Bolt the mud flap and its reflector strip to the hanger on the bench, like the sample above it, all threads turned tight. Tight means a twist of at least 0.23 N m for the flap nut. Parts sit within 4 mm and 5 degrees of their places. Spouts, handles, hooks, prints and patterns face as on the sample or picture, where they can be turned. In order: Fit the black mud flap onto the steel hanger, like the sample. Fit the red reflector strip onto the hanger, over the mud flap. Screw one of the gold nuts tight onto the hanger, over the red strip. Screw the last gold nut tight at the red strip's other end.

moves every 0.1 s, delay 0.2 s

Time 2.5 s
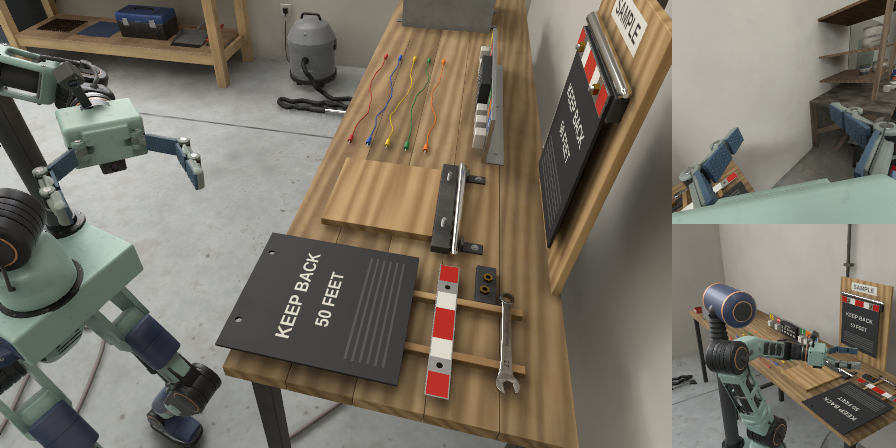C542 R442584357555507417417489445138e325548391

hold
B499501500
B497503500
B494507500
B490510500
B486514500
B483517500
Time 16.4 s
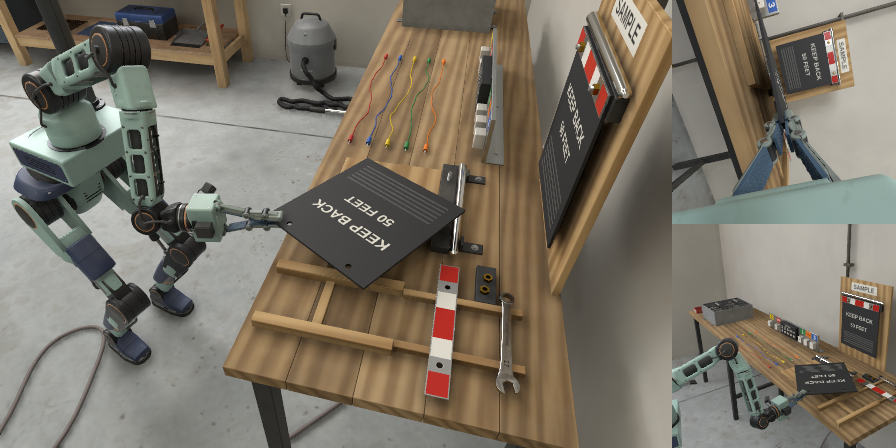C542 R465671445600498505498400502006e390594483

R502500504501486496500
R502501504502485496500
R501502503502486496500e501523488
R501504503502488496500
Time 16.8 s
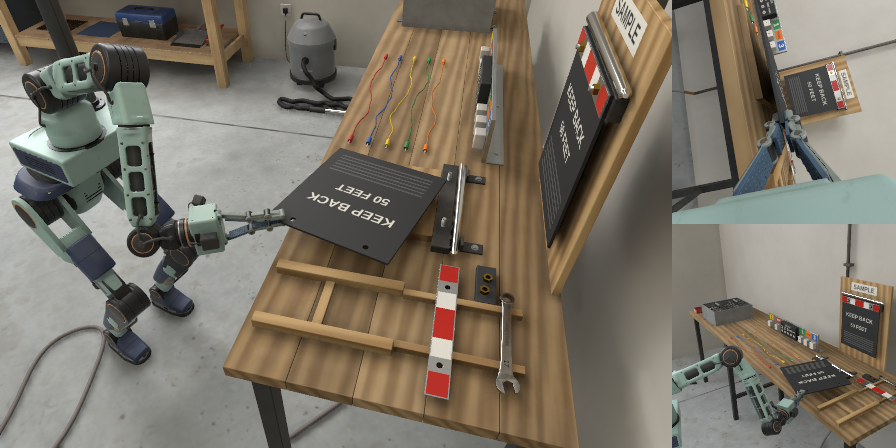C542 R465672446596498527498400501006e390601477

R501507503502489497500
R500510502502491497500
R500512501502493498500e495520488
R500512501502496498500e493514489
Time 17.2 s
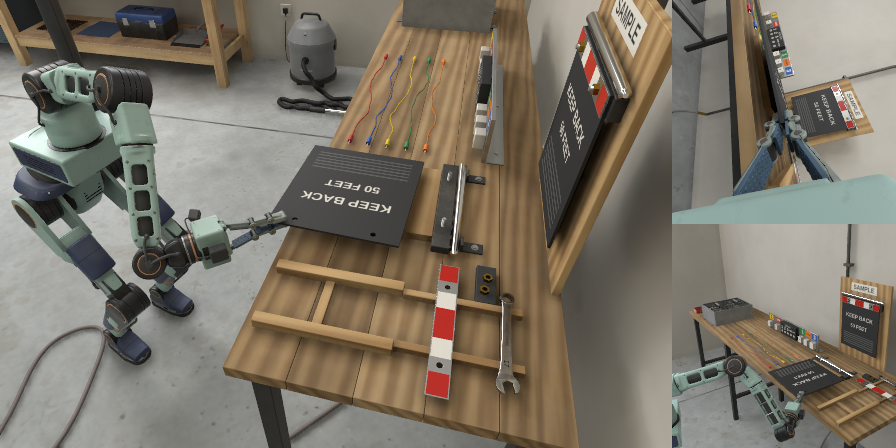C542 R466675447589498546498400501006e390611472

R499509500501498498500e493508491
R499506501502499498500e495505495
R500504499501499499500
hold
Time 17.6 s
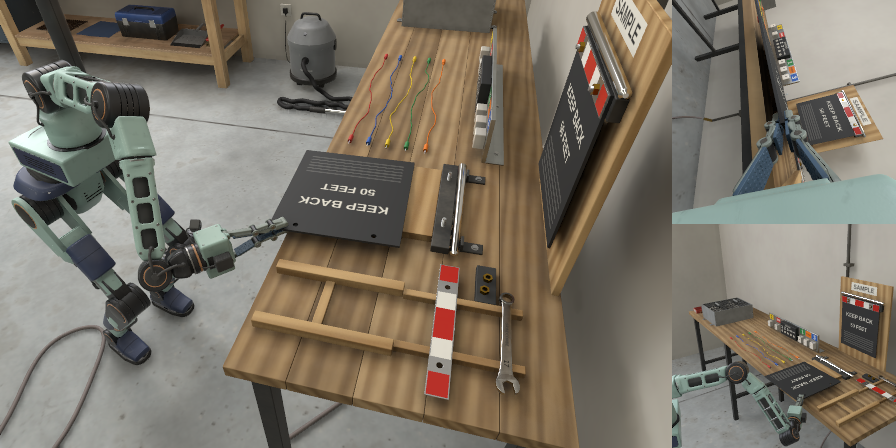C542 R466679447587499549499400500006e388615469

hold
R499499501
hold
R500500500498498502511
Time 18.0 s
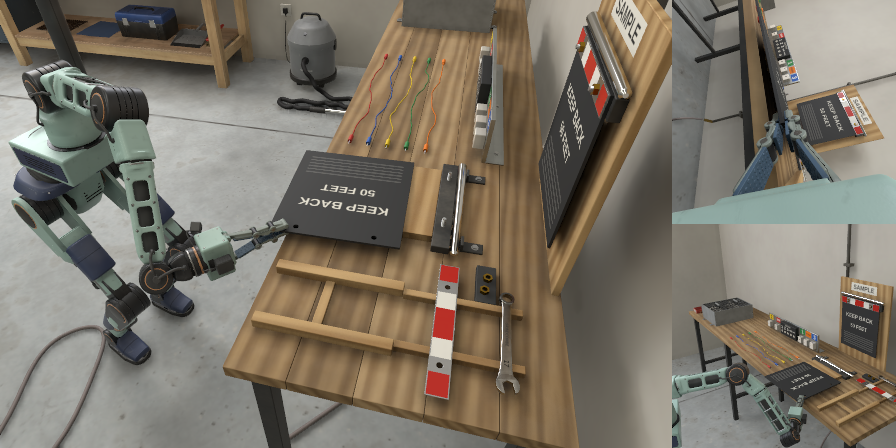C542 R466680447587498550499400499006e388615468

hold
hold
hold
R499501500
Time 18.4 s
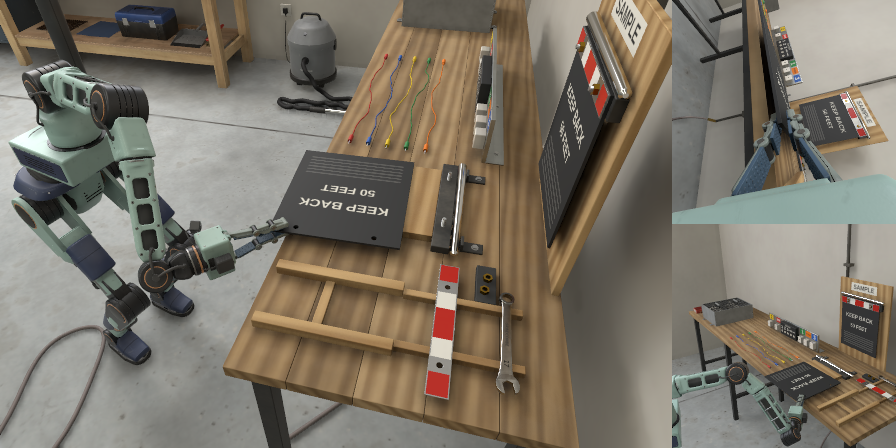C542 R466680447586501551500400501017e388615469

R496501500
R493500500500501500500
R487500500500502500500
R481500501500502500500e493488497
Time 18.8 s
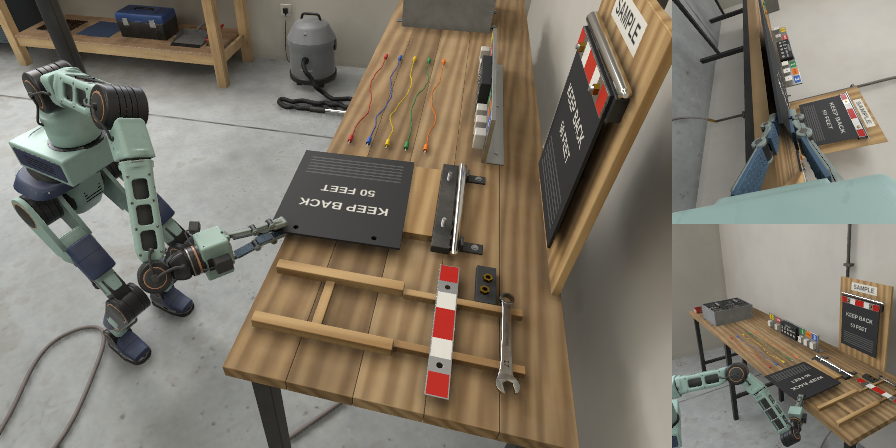C542 R464680447586501551500400501017e388614468

R476499504500504500500e488481494
R475498508500506500500e485475494
R480496517500510500500e487468501
R486494526500514501500
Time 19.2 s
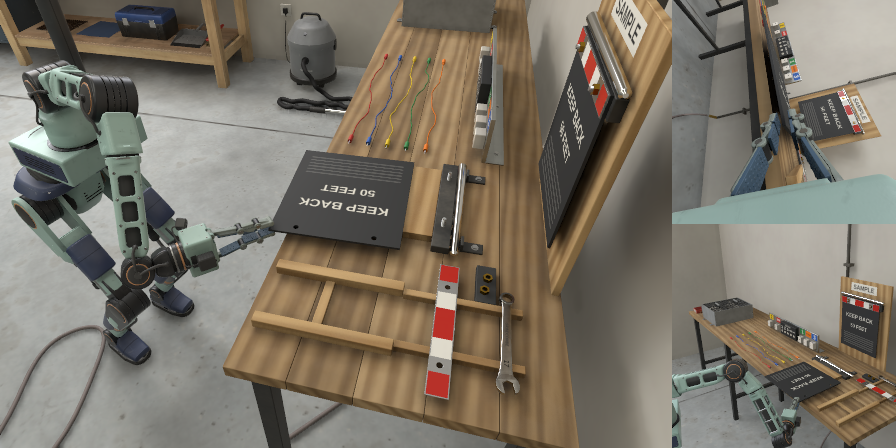C542 R455680449590501544500400501017e383607467

R494491538500519501500
R499489547500523501500
R501489552500525502500
R502490554500526502500e515473545
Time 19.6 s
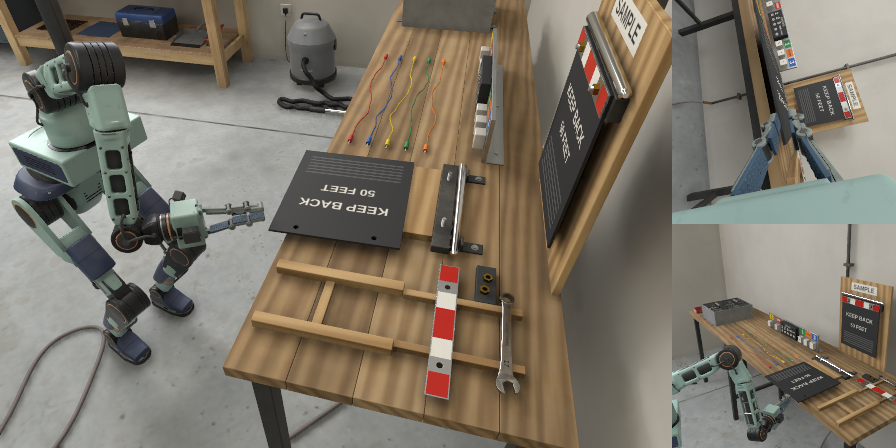C542 R451675467599502512502400501017e382590475

R505492552500525502500e520482549
R507493548500524502500e519489546
R510494545501523501500e517494543
R514495547501523501500
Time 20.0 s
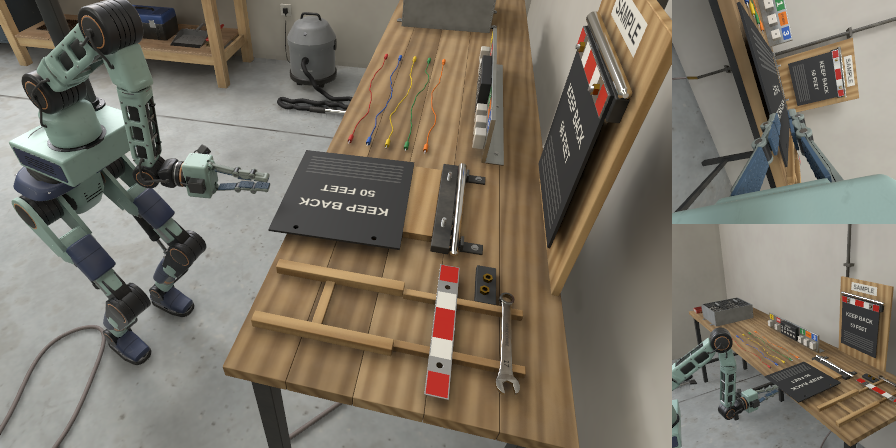C542 R453672489597505475506400500017e389581495

R517496548501524501500
R519497548502524501500
R521498549502524502500
R521498548502524502500
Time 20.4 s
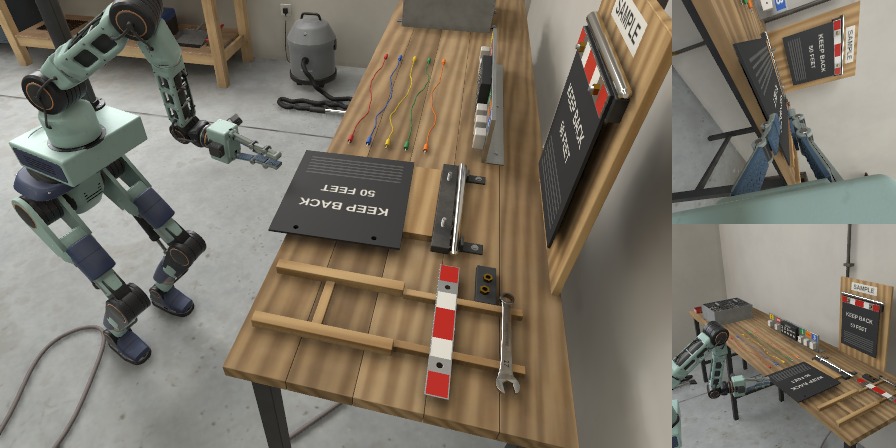C542 R459670508585507447506400496017e396583514

R521498550502524502500e513519558
R520498549501523502500e507518569
R517497546501520501500e502520565
R515498538502517501500e499521554
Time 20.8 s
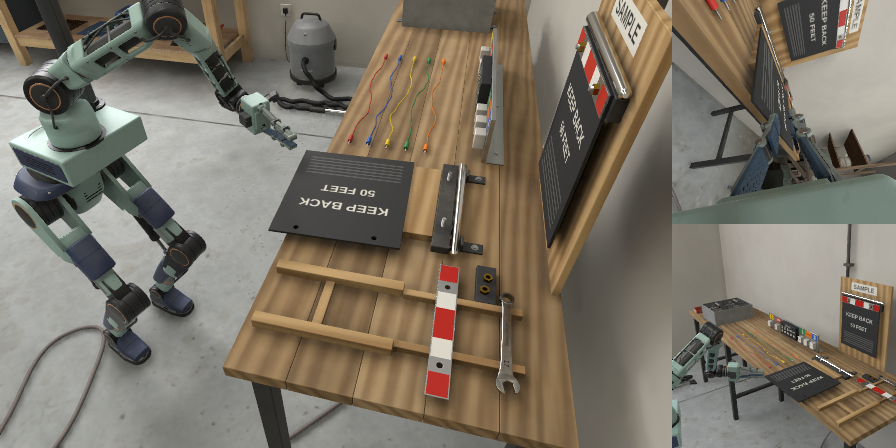C542 R468669530560511421507401492017e401591539

R512497527502513500500e498519538
R508497518501508500500e499515524
R504499508500503500500e499507511
hold
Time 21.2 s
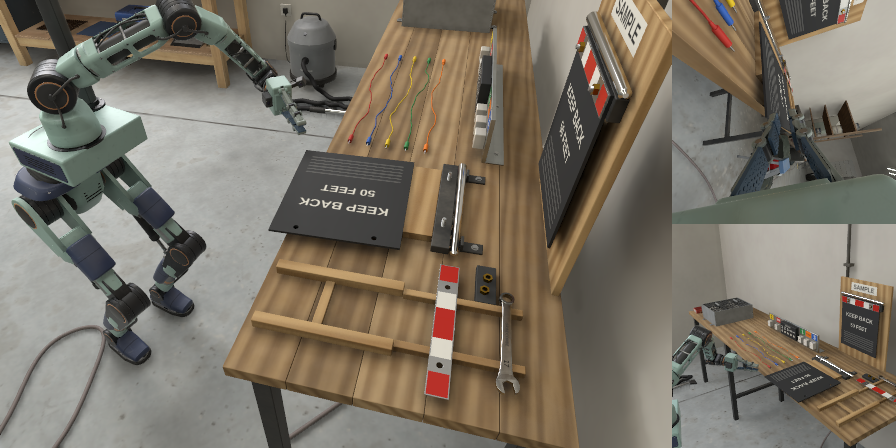C542 R473669543542513410507401489017e401600557

hold
hold
hold
hold
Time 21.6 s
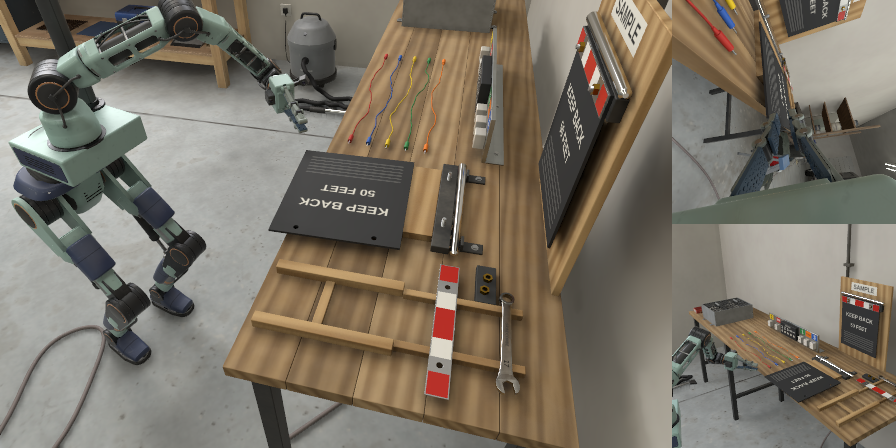C542 R473668544542513410507401489017e401600558

hold
R501500500
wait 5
R500504498499501499500
R501508495498502499500
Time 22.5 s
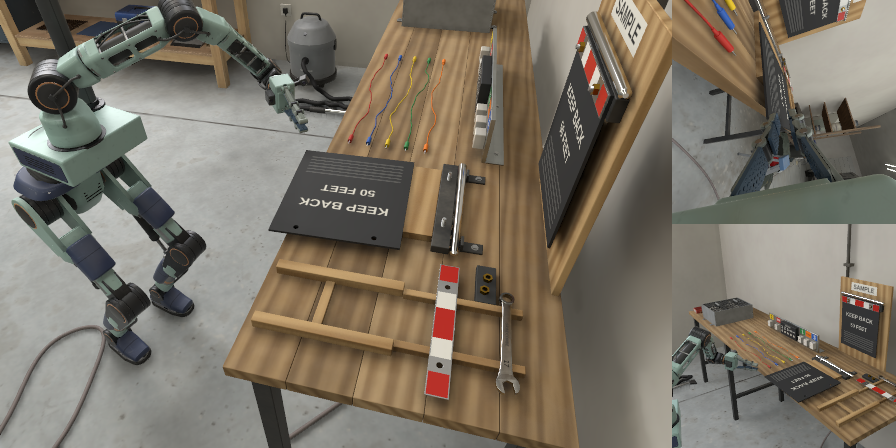C542 R473668544542513410507401489017e401600558

R503515492496503498500e503519509
R503520489494503498500e503526515
R504522487493503498500e504530511
R505520485494503497500
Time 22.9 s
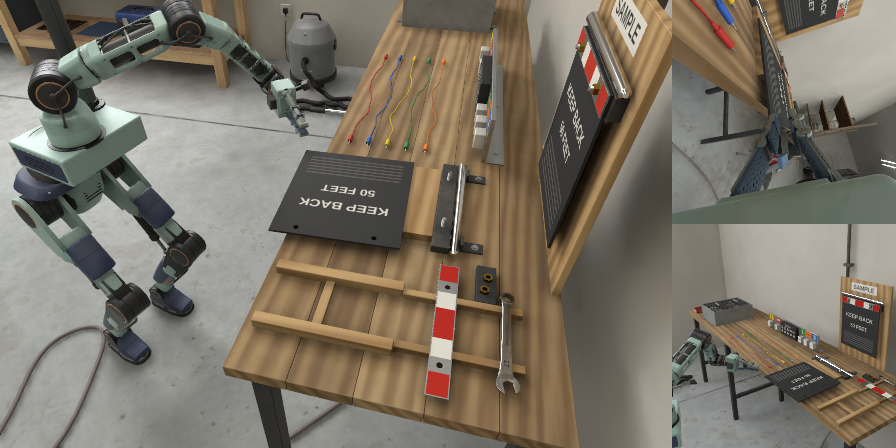C542 R474673541539508408504400493017e402608561

R506514483496503498500
R506508483
R506503482499500500500
R506501483
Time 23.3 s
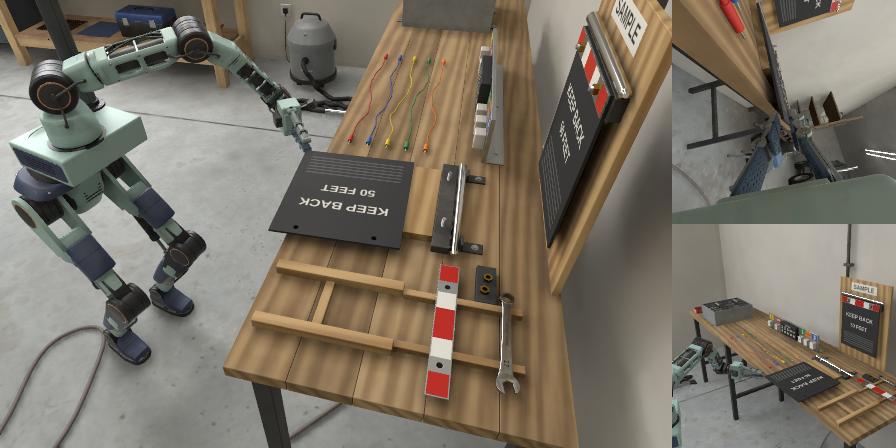C542 R477681533534500406501400501017e404618561

R505500484
R505500486
R504500490
R502500493
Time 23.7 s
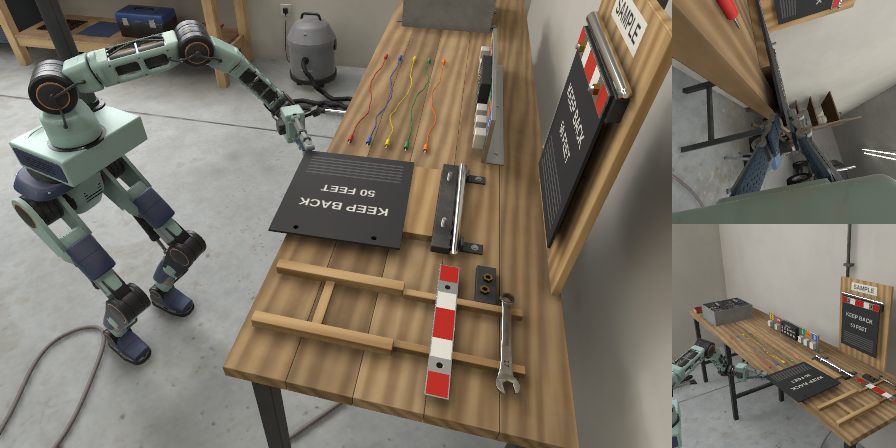C542 R479681527535499406501400501017e406617558

hold
hold
hold
R500500500500500500483
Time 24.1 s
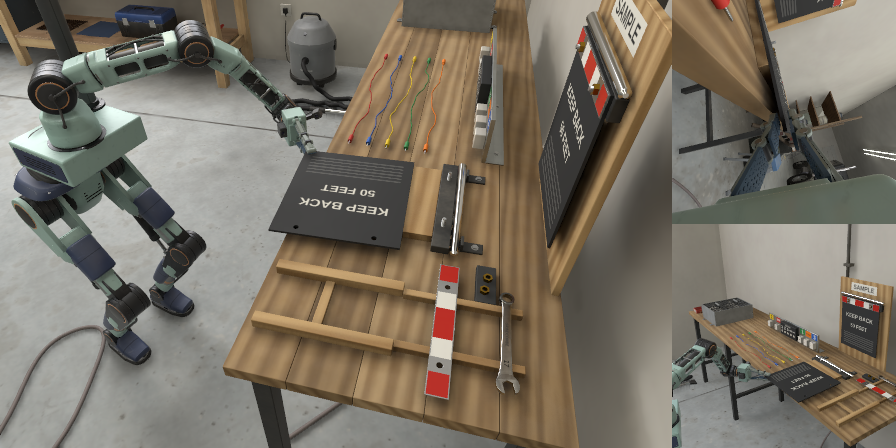C542 R480681525535499406501400501017e406617557

hold
hold
hold
hold
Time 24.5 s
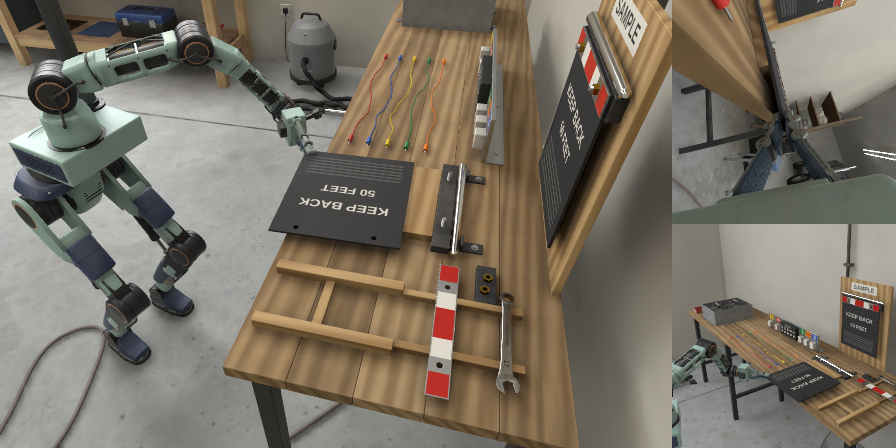C542 R480681525535499406500400501006e406617557

hold
hold
hold
R500500501500500500500
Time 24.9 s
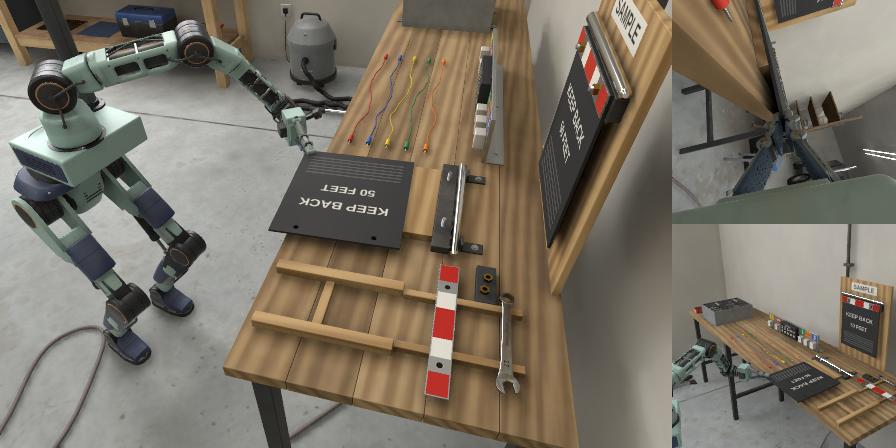C542 R480681525535499406500400501006e406617557

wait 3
R500497500
R500493500499499500500
R500487499498498500500
R500483496498496499500
R500480491497493498500
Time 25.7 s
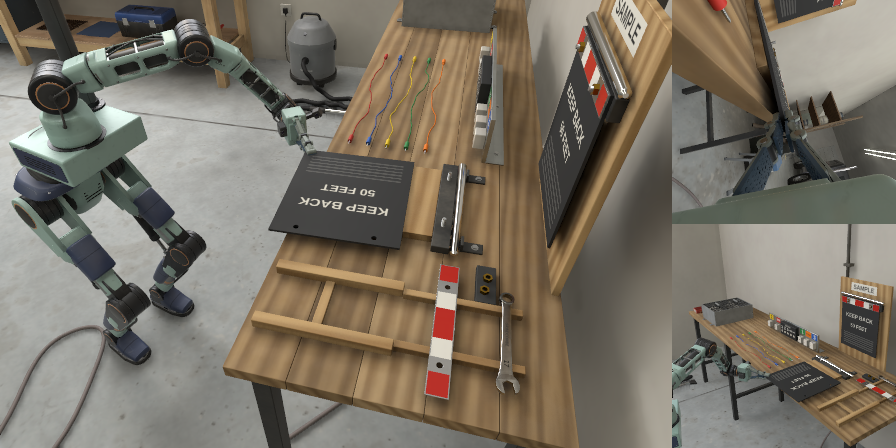C542 R480679525536500407501400500006e405614556

R499479485495491497500
R499482479493490496500
R499488476494489496500
R499490473495488497500
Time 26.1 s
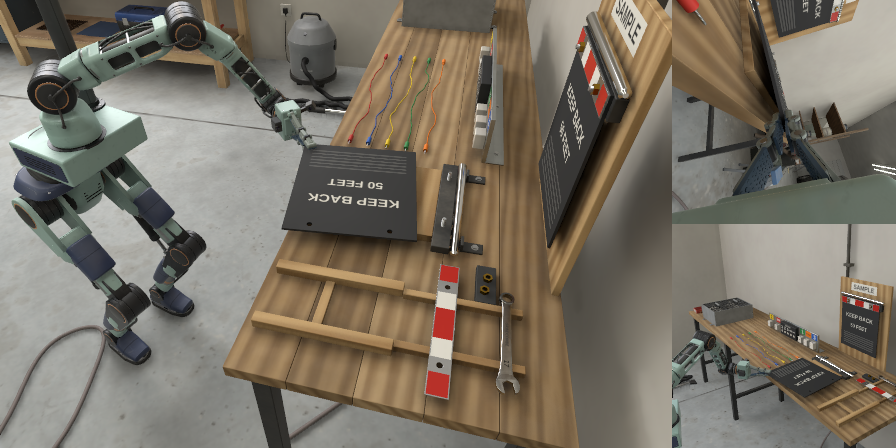C542 R480672520549500413501400501006e403600551

R499491471496487497500
R499491470496486497500
R499492472496487497500
R499491472497487496500
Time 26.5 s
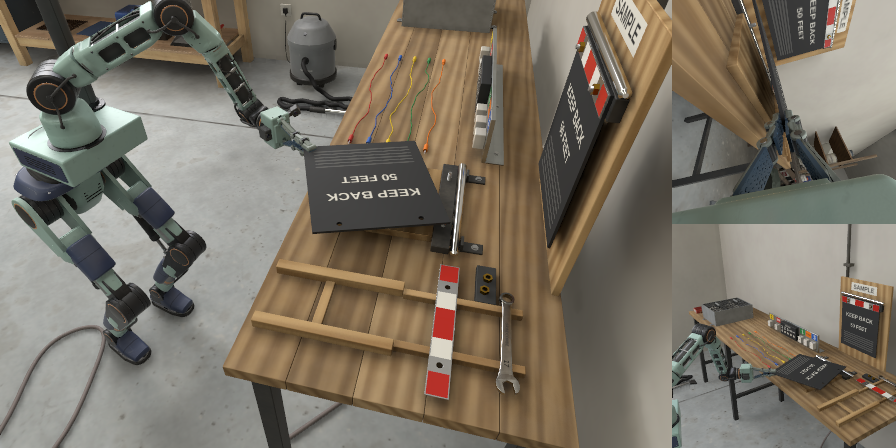C542 R480669507571497430499400504006e400589544

R500491472498487496500
R500492471498487496500
R501493471497487496500
R502495472498487496500
